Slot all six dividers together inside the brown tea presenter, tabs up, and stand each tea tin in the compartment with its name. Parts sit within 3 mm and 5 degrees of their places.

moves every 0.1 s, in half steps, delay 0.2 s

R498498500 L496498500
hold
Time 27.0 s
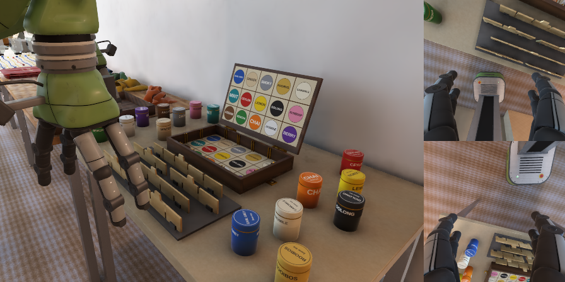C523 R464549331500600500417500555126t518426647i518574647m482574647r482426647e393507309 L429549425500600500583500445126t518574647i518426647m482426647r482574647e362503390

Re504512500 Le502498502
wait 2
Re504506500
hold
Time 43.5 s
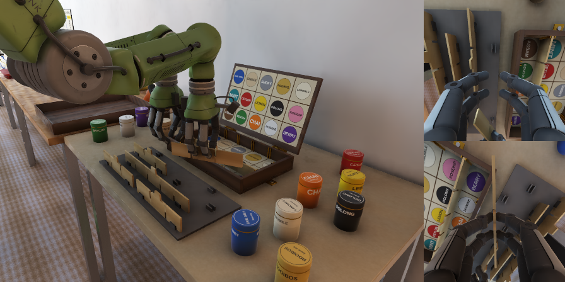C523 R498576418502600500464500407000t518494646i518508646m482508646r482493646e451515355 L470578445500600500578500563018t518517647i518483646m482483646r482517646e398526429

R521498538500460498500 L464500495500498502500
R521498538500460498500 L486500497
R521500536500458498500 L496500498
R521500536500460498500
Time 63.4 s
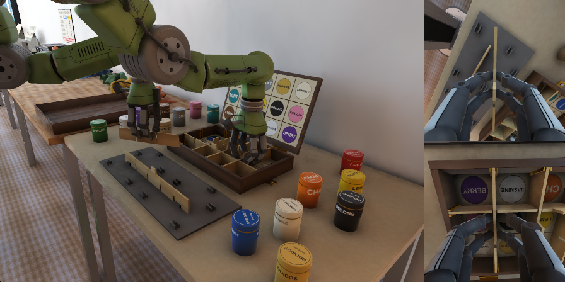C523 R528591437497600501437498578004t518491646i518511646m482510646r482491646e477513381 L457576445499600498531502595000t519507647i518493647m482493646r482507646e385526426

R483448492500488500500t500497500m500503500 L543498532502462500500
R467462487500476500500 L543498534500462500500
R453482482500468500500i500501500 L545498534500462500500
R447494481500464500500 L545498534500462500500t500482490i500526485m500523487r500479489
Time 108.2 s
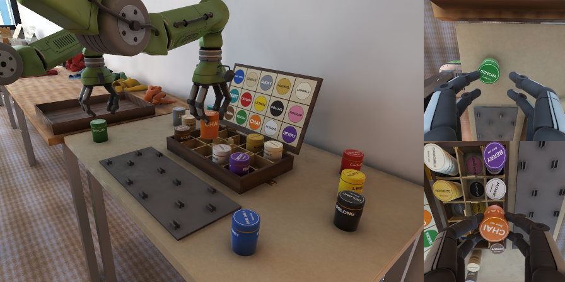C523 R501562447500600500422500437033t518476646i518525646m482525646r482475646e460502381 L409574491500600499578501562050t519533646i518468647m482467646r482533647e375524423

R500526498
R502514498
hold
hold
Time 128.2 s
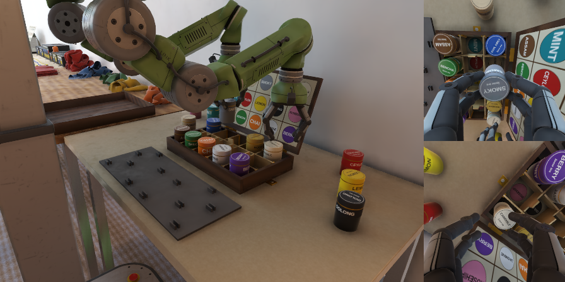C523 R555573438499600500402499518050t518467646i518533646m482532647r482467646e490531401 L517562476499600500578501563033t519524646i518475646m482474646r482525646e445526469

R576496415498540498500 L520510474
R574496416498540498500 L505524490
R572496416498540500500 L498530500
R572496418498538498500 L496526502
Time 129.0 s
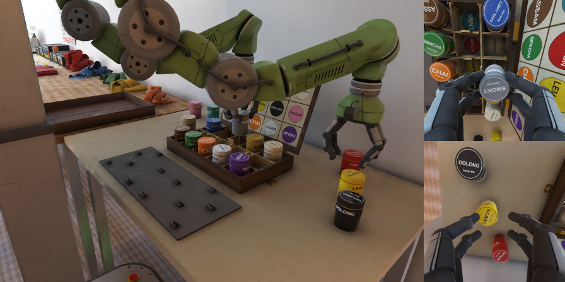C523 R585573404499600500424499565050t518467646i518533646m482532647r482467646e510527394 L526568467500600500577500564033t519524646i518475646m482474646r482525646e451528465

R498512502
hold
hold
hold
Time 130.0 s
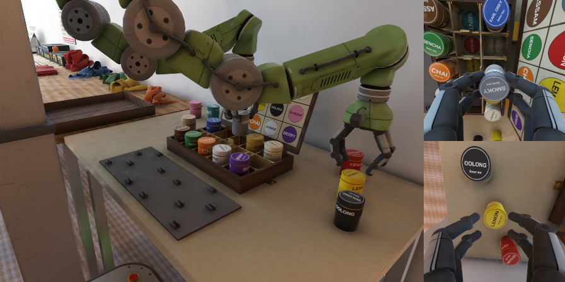C523 R587576402500600500427500568050t518467646i518533646m482532647r482467646e512527392 L525568467500600500577500564033t519524646i518475646m482474646r482525646e451528465

hold
R496512500 L496510502
R494528499 L496522502
R494536499 L494536501
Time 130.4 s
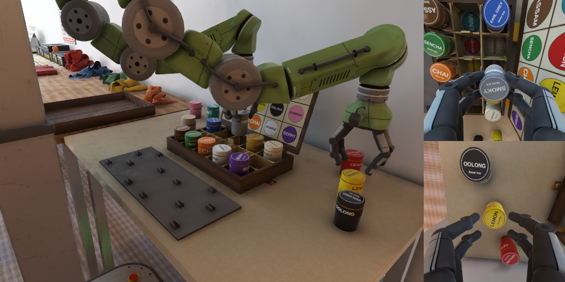C523 R587575402500600500427500568050t518467646i518533646m482532647r482467646e512527393 L525568468500600500577500564033t519524646i518475646m482474646r482525646e451528465

R496532500t500502500i500498500m500497500r500502500 L496542502
R498526500t500504500i500495500m500495500r500504500 L496546502
R498518500 L498542500
R498510502t500504500i500495500m500495500r500504500 L498532500
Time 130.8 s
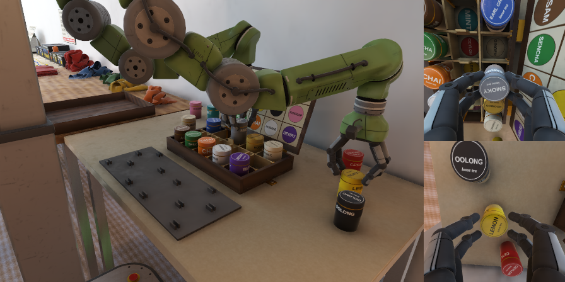C523 R587583402500600500427499568048t518468646i518532646m482531647r482468646e511529392 L525576468500600500577500564033t519524646i518475646m482474646r482525646e450531465

R498504502t500504500i500495500m500495500r500504500 L498522500
Rt500504500i500495500m500495500r500504500 L496512500
Rt500499500i500501500m500495500r500504500 L496508500t500492498i501512497m501512497r501488497
Ri500501500m500501500r500504500 L496504500t500497499i500504499m500504499r500496499
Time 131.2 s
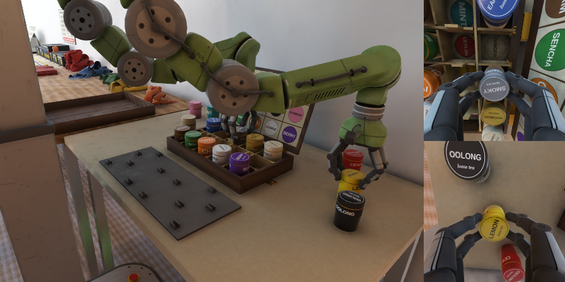C523 R587585402500600500427499568038t518472646i518527646m482526647r482472646e510530392 L525583468500600500577500564033t519524646i518475646m482474646r482525646e448533465

R496494500t500504499i500494498m500494498r500505499 Lt500501500i500499500m500499500r500501500
R496478500t500509498i500488497m500488496r500510497 Lt500501500i500499500r500501500
R498454500m500489497 Lt500502500i500498500m500498500r500501500
R496424504t500508498i500488497m500488497r500511497 L496502500t500502500i500498500m500498500r500502500
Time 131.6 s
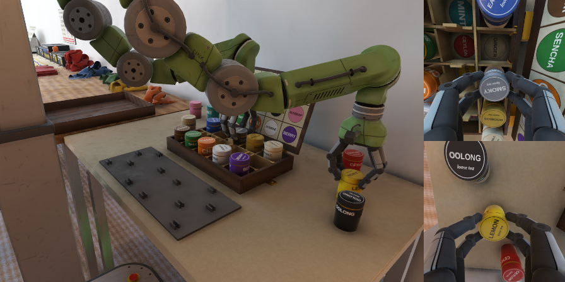C523 R586585402500600500427500568038t519473646i518526646m482525646r482474646e510530392 L525583468500600500577500564036t519526646i518474646m482473646r482527646e448533465

R487404511t500509498i500488497r500512497 L496498500t500502500i500498500m500498500
R467406529500502500500t500510497i500486496m500487496r500513496 L496486502
R447426547500504502500t500511497i500485496m500485496r500515496 L498468502m500500499
R430456562498504502500i500484495m500484495r500516495e456478518 L498452500i500499500m500501500e508496501
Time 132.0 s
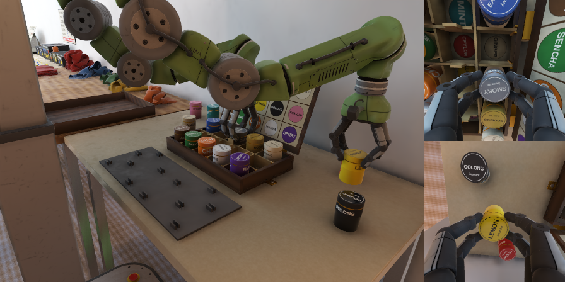C523 R585569404501600500427500568035t519473646i518525646m482523646r482475646e511526393 L525584468500600500577500564041t519528646i518472646m482471646r482529646e448533465

R421478571500504502500e471486511 L494446501t500503500i500497500m500498500r500503500e510488501
R417494577500504502500t499511497 L467462513t499504500i500496500m500496501r500504500
R417498577500504500500 L439482527
R415502577500504502500 L412498536
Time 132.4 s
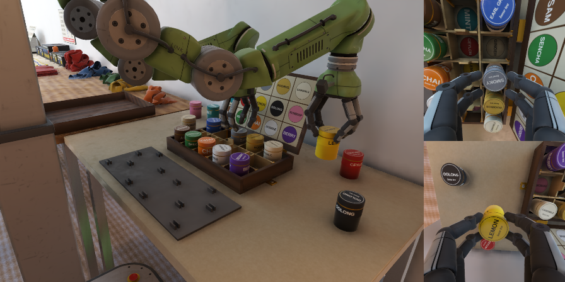C523 R572561416500600500429500571035t519474646i518524646m482523646r482475646e502523396 L524574468501600500577499564044t519530646i518470646m482471646r482530646e449532465

R415496575500504502500 L402498543
R413498572500504502500 L396500545500502502500
R411498568502506502500 L398500545
R408500564 L398500545
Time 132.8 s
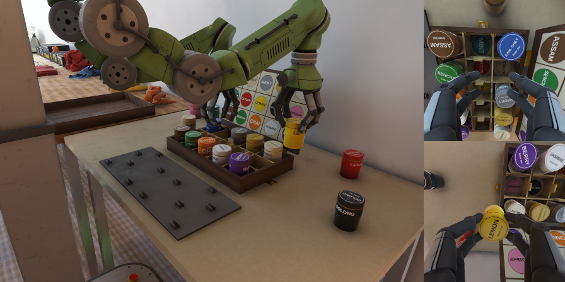C523 R555561431500600499431501573035t519474646i518524646m482523646r482475646e492526399 L507573476501600500577499564049t518532646i518468646m482468647r482533646e436536467

R406500558502504500500 L398498545
R403500553500504500500 L396498543
R401498549500504502500 L398498543
R401498549500504502500 L398500545
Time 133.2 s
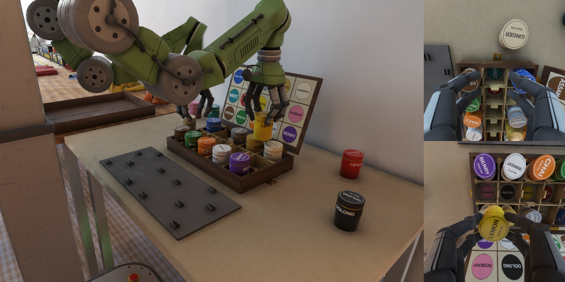C523 R536561444501600500434501575035t519474646i518524646m482523646r482475646e482527398 L486573485501600500578499563049t518532646i518468646m482468647r482533646e418538467

R405498548502504502500 L402500543
R422500539 L419500535
R441502527502502502500 L440502525
R469516513 L467512511
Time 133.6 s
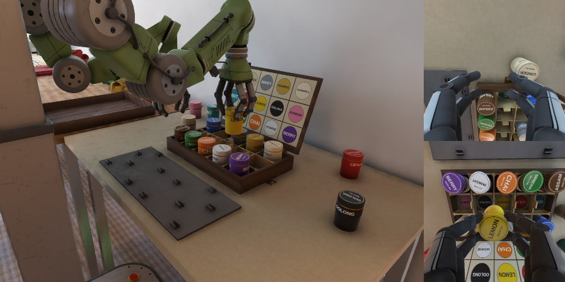C523 R517561454501600499436501577035t519474646i518524646m482523646r482475646e475527396 L466572493501600500578499563049t518532646i518468646m482468647r482533646e403537462

R488528503 L488520503
R500532500 L498516500
R500526500 L500506500
R500514498
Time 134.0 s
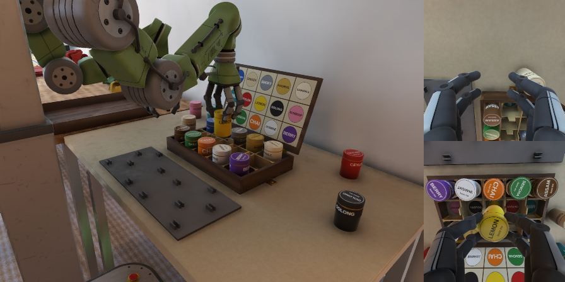C523 R511565457500600500437500577035t519474646i518524646m482523646r482475646e473529396 L460575496500600500578500563049t518532646i518468646m482468647r482533646e398537459

R498504498
hold
hold
hold
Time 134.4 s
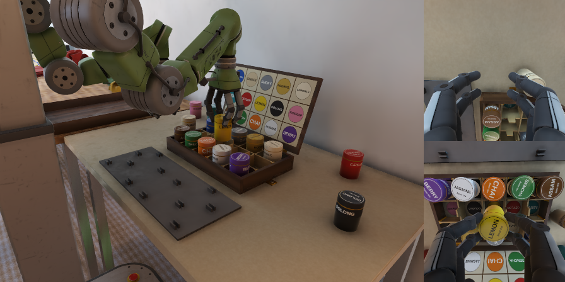C523 R511568457500600500437500577035t519474646i518524646m482523646r482475646e473532396 L461575496500600500578500563049t518532646i518468646m482468647r482533646e398538459

hold
R500500498 L500500498
hold
R500500498
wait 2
R498498498
R498504498 L504496500
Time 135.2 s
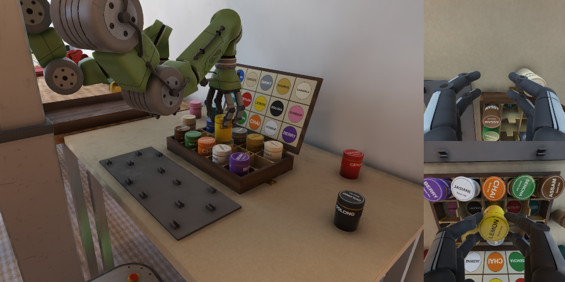C523 R512568457500600500436500577035t519474646i518524646m482523646r482475646e473532396 L461575496500600500578500563049t518532646i518468646m482468647r482533646e398538459

R498512500 L514488505
R498526502 L533484515e532486519
R500538502 L554488527e550480529
R500546500 L567494534e563480536
R500548498e493516489 L573496537e569488538
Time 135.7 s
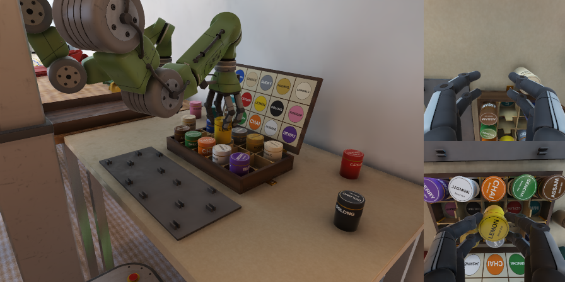C523 R512571457500600500437500577035t519474646i518524646m482523646r482475646e473534396 L464574497500600500578500563049t518532646i518468646m482468647r482533646e401537461

R498540498 L565496532e561492534
R498526498 L552494525500500498500
R498516498 L531502513
R498508498 L512512505
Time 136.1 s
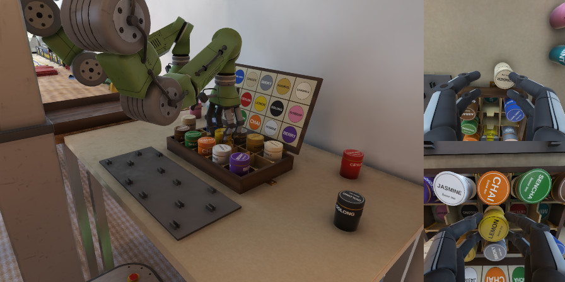C523 R512581457499600500436500577035t519474646i518524646m482523646r482475646e472537394 L478573505499600500578501563049t518532646i518468646m482468647r482533646e414533469

R496506498t500506498i500492498m500492498r500508498 L500516500
R498504500t500499500i500499500m500499500r500500501
Ri500501500m500501500r500499500 L498502500
Rt500499500i500502500m500502500r500499500
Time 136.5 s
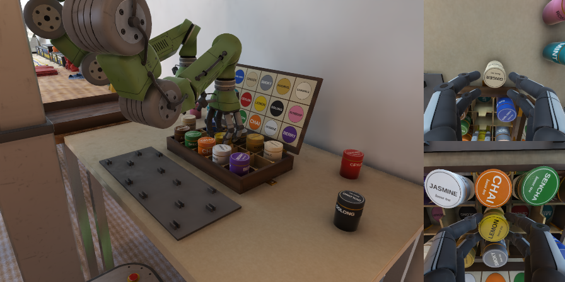C523 R512583457500600500437500577035t519474646i518525646m482523646r482475646e472538394 L482575506500600499578501563049t518532646i518468646m482468647r482533646e418534471

Rt500498500i500502500m500502500r500498499
Ri500502500
R498492498m500501500
R498478498t500501500
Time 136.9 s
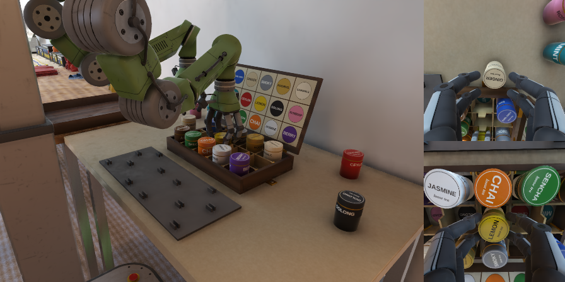C523 R512584457500600500436500577040t519471646i518527646m482526646r482473646e472538394 L482576507500600500578500563049t518532646i518468646m482468647r482533646e418534470

R498462498
R498448498t500501500i500501500m500502500
R513454489t500497500i500504500m500506500r500496501
R539474471t500496500
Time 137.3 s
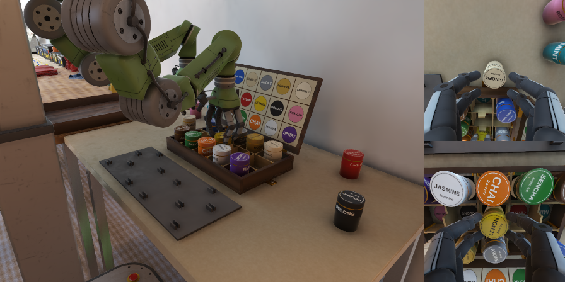C523 R512580457500600500436500577041t519471646i518528646m482527646r482472646e472537394 L482575507500600500578500563049t518532646i518468646m482468647r482533646e418534470

R564492454i500504500r500496501
R580498443m500502500
R586500438
R586498434
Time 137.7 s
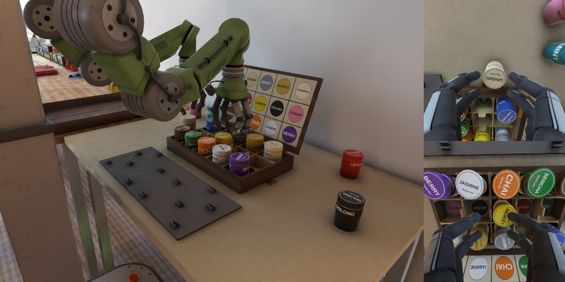C523 R519574452500600500436499577048t519468646i518532646m482532647r482468647e473534394 L482575507500600500578500563049t518532646i518468646m482468647r482533646e418534470

R583498429
R579496425
R574496418
R566498414
